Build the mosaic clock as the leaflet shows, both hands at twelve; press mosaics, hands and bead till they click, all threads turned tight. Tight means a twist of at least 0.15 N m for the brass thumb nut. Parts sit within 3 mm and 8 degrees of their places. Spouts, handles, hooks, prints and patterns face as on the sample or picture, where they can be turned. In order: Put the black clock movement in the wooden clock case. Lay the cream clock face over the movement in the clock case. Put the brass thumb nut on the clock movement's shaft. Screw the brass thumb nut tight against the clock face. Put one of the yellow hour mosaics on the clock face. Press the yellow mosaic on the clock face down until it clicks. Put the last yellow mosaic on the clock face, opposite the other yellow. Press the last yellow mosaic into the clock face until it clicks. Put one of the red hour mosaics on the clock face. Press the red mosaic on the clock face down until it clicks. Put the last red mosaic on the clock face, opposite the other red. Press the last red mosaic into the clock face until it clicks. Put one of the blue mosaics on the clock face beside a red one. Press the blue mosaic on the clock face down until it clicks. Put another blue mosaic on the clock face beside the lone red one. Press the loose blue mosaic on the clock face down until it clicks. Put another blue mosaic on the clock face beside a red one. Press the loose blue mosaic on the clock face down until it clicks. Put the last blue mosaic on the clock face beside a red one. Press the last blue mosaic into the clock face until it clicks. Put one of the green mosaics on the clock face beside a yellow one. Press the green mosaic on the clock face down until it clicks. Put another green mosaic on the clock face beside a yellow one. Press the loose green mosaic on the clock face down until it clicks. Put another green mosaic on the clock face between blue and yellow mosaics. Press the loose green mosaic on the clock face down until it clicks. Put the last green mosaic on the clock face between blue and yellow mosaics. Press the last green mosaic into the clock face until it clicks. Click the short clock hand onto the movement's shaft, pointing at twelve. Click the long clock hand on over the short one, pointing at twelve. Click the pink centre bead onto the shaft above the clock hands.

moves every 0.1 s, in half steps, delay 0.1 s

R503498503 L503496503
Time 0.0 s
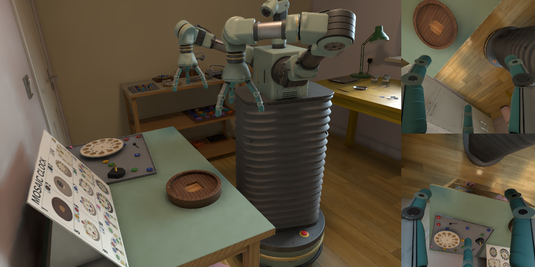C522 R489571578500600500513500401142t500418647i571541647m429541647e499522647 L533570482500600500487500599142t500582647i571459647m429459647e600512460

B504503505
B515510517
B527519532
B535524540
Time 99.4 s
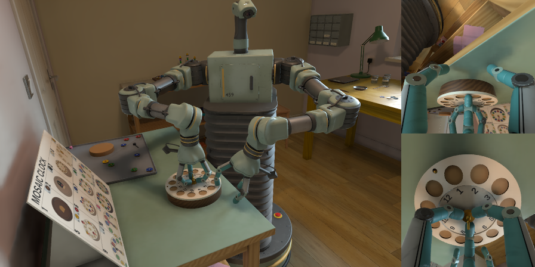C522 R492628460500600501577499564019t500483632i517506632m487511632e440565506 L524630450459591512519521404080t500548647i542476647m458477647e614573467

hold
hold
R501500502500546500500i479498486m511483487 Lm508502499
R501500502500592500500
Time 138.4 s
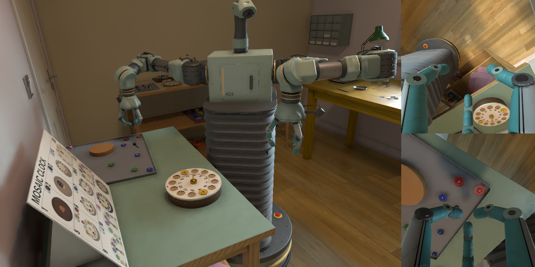C522 R417616577500600500594500535022t500481633i517510633m484509632e429551644 L573601468500600500524500403079t500548647i542476647m459476646e643541477

R501580544e527528524
R502562517
R502542506
hold
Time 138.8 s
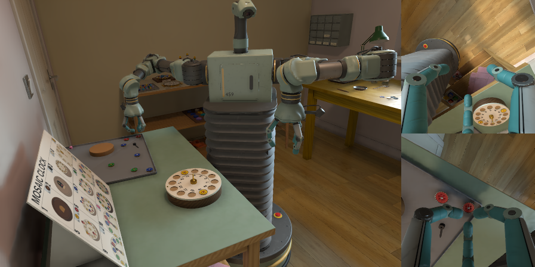C522 R417629585500600500593500536022t500481633i517510633m484509632e437555651 L573601468500600500524500403079t500548647i542476647m459476646e643541477

hold
hold
R501498502
hold
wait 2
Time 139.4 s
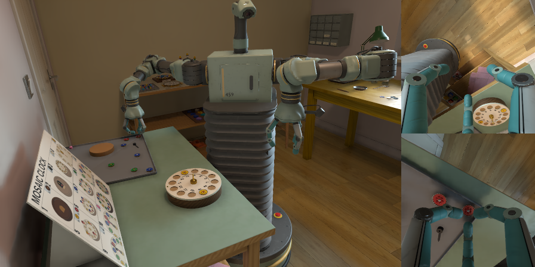C522 R417631585500600500594500535022t500481633i517510633m484509632e437556651 L573601468500600500524500403079t500548647i542476647m459476646e643541477

hold
R504496502
hold
hold
R503498500
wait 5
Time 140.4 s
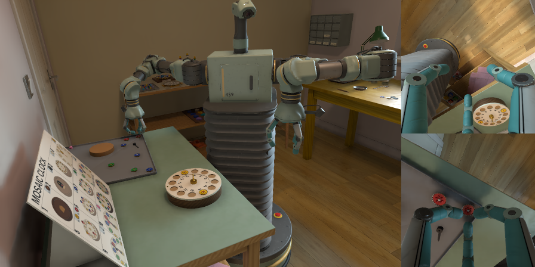C522 R418631585500600500594500535022t500481633i517510633m484509632e437556651 L573601468500600500524500403079t500548647i542476647m459476646e643541477

hold
R501502502t500506500i495497500m504498501
R503508503
R503514503m504498500
R503514503t500504497i494497496m506496496
R501510502t500500499i499500499m501499499
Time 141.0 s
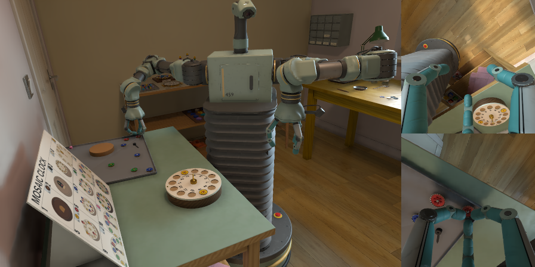C522 R418632585500600500594500535012t500487633i512507633m488507633e437556651 L573601468500600500524500403079t500548647i542476647m459476646e643541477

hold
R503504500i501501502
R503504500t500500501
R503506500
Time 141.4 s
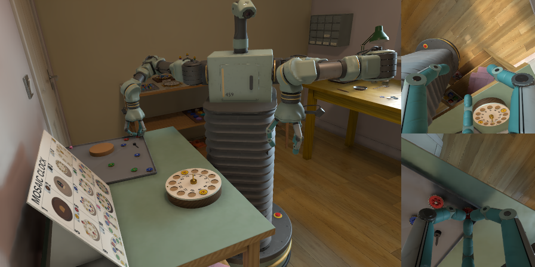C522 R418634585500600500594500535010t500487632i511507632m489506632e436557651 L573601468500600500524500403079t500548647i542476647m459476646e643541477

R501506502
R500504500
R500502497
R501502492
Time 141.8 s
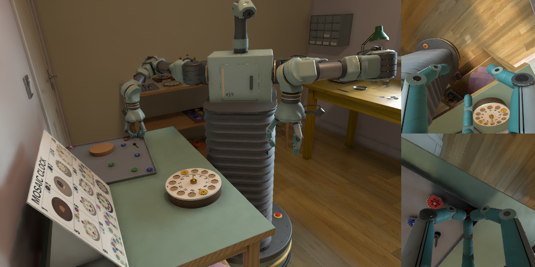C522 R418635585500600500594500535010t500487632i511507632m489506632e436557650 L573601468500600500524500403079t500548647i542476647m459476646e643541477

R501500486i501500500
R501500483
R500500482t500499501m500500501
R500500482i501500501
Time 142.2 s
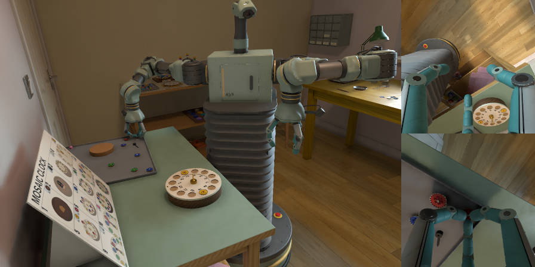C522 R418635583500600500594500535009t500488632i511506632m489506632e434558649 L573601468500600500524500403079t500548647i542476647m459476646e643541477

R500500482
R501500483t500498501
R501500483t500498502
R501500486i501501502
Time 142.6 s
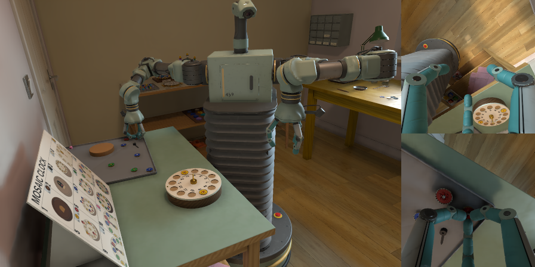C522 R417635579500600500593500535010t500488632i511506632m489506633e432558646 L573601468500600500524500403079t500548647i542476647m459476646e643541477

hold
R500498494t500498502
R502496499
R502494499
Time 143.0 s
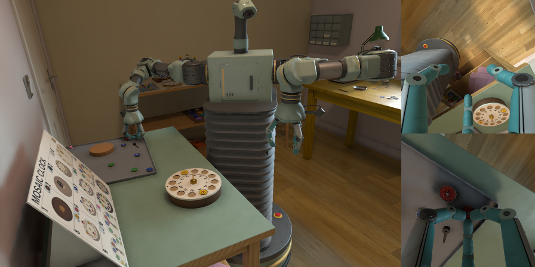C522 R417635578500600500593500535010t500487633i511506633m489506633e430558645 L573601468500600500524500403079t500548647i542476647m459476646e643541477

R501492502t500494501i505503501m497502499
R503492503t500484501i514508500m489506499
R501492504t500486500i511506499m490506500
R501492507t500494499i506504499e505504506
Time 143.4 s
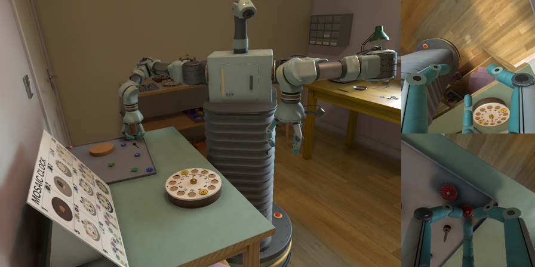C522 R417634578500600500594500535028t500476634i519511633m483510632e430558645 L573601468500600500524500403079t500548647i542476647m459476646e643541477

R502492509
R502492511t500502499
R502490511
R504492510
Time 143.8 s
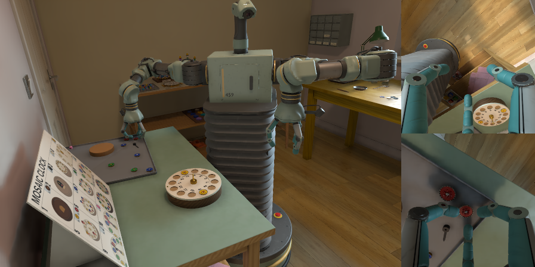C522 R417633579500600500594500535036t500474633i522513633m478512633e431558646 L573601468500600500524500403079t500548647i542476647m459476646e643541477

R504494507
hold
hold
R501496502
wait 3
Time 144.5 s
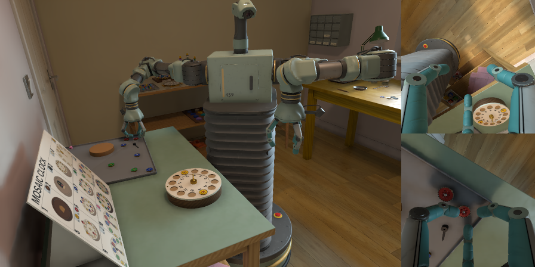C522 R417633580500600500594500535035t500474633i522513633m478512633e432558647 L573601468500600500524500403079t500548647i542476647m459476646e643541477

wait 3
R499500498500492500500
R496504495500486500500
R493514492500484500500
R492520494500486500500
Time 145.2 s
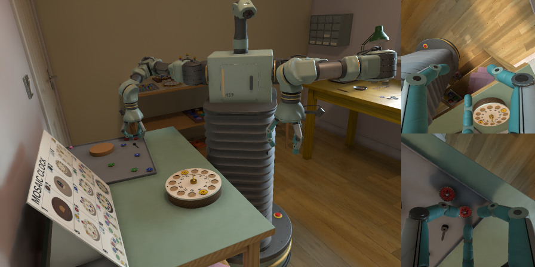C522 R417633579500600500592500540035t500474633i522513633m478512633e431558646 L573601468500600500524500403079t500548647i542476647m459476646e643541477

R495520497
R499516498
hold
hold
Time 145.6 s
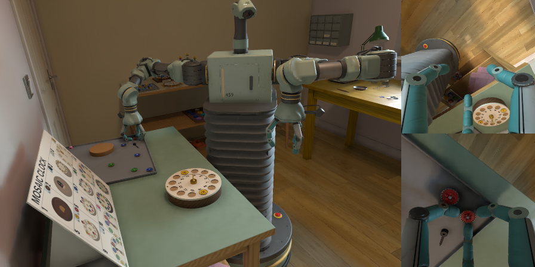C522 R416636578500600500590499544035t500474633i522513632m478512633e430558645 L573601468500600500524500403079t500548647i542476647m459476646e643541477

hold
Rt500504500i497498500m504498500
Rt500505500i491495500
Rm504497500
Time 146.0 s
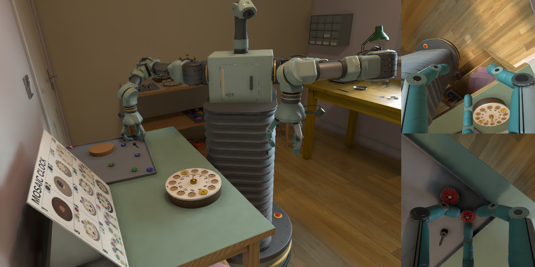C522 R416636578500600501590499544033t500476633i522512632m480512633e429558644 L573601468500600500524500403079t500548647i542476647m459476646e643541477

Rt500503500i496498500m504497500
Rt500498500i501501500m504497500
Rt500500499i498498498m502499498
Rt500502498i495497497m503498497
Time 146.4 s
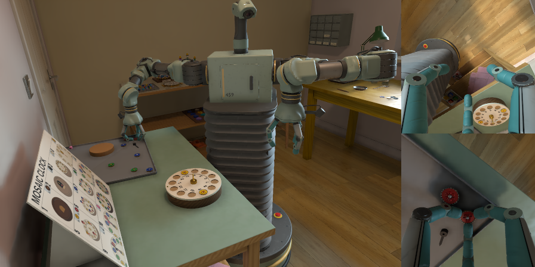C522 R416637578500600500590500544026t500478633i517510633m483510633e429558644 L573601468500600500524500403079t500548647i542476647m459476646e643541477

Rm502499498
Rt500502500i497498500m501499500
Ri497498500m502499500
Ri497498499m503499499
Rt500502499i497497498
Rt500503499
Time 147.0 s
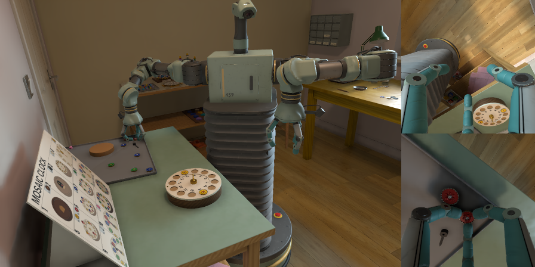C522 R416637578500600500590500544024t500478632i516509632m483510632e430558644 L573601468500600500524500403079t500548647i542476647m459476646e643541477

R501496502
R501490502
R502474499
R502448493e503488500
R504430468
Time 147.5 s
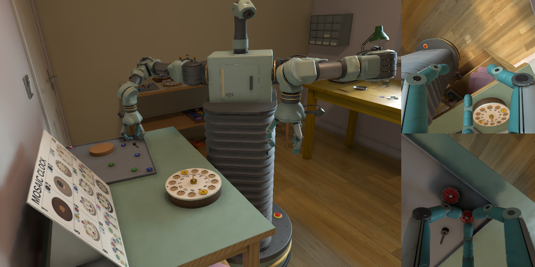C522 R416635578500600500590500544024t500479632i516509632m483510632e430558644 L573601468500600500524500403079t500548647i542476647m459476646e643541477

R505424429500502500500
R505436387
R506456354500504500500e398510368
R511476339500506500500
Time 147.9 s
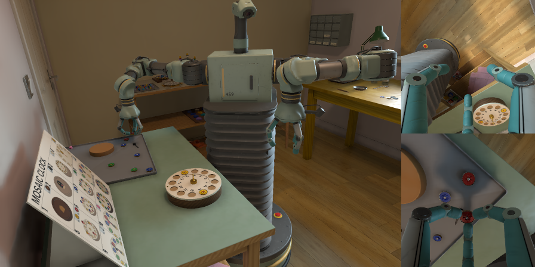C522 R416624566500600500590500543024t500479632i516509632m483510632e424556638 L573601468500600500524500403079t500548647i542476647m459476646e643541477

R520488331500506500500
R535494334500508500500
R552496338500508500500
R573496346498508501500
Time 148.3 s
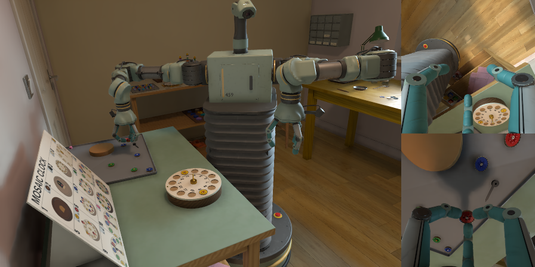C522 R419622539500600501592499540024t500479632i516509632m483510632e408558612 L573601468500600500524500403079t500548647i542476647m459476646e643541477

R592496356498508501500
R605496365498510501500
R615496370499510498500e503502314
R618496373499510498500e520500313
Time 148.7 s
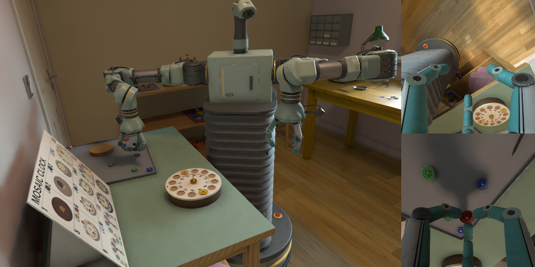C522 R433622515500600501594500535024t500479632i516509632m483510632e403558582 L573601468500600500524500403079t500548647i542476647m459476646e643541477

R618496373499510498500
R614498372498510501500
R608498366498510501500
R600498359498508501500m503497498
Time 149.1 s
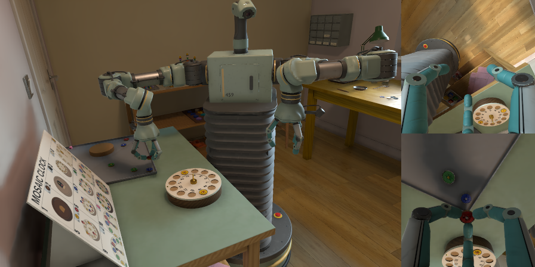C522 R452622494500600501595500530024t500479632i516509632m483510632e407559552 L573601468500600500524500403079t500548647i542476647m459476646e643541477

R592498356499508498500
R585498354499508498500
R576498356
R567500370497506500500
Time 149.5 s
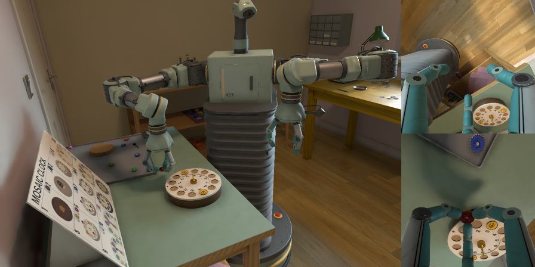C522 R467622470500600501597499525023t500479633i516509632m483509632e419560527 L573601468500600500524500403079t500548647i542476647m459476646e643541477

R554504389
R539510420
R521514455
R510512481t500503498m503499499
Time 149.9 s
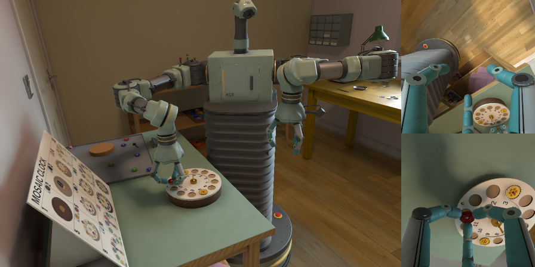C522 R475624453500600501597500523023t500479633i516509632m483509632e434560511 L573601468500600500524500403079t500548647i542476647m459476646e643541477

Rt500502498i498498499m501500500
hold
hold
hold
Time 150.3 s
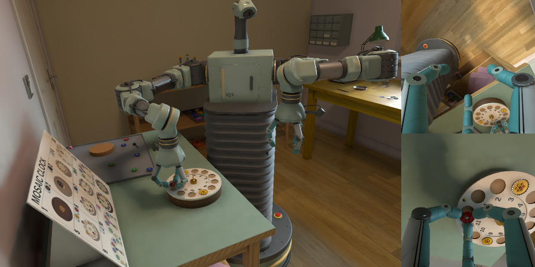C522 R476625451500600500597500523024t500479632i516509632m483510633e436562509 L573601468500600500524500403079t500548647i542476647m459476646e643541477

hold
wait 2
Rm502499498
hold
R498498504
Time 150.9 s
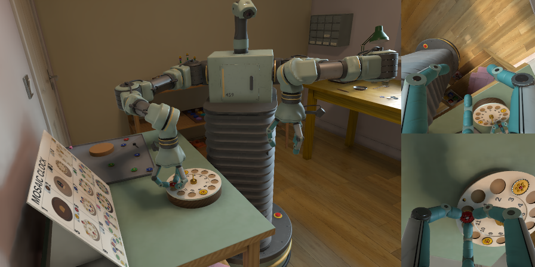C522 R476625451500600500597500523024t500479632i516509633m483510632e436562509 L573601468500600500524500403079t500548647i542476647m459476646e643541477

Ri497497498
hold
hold
hold
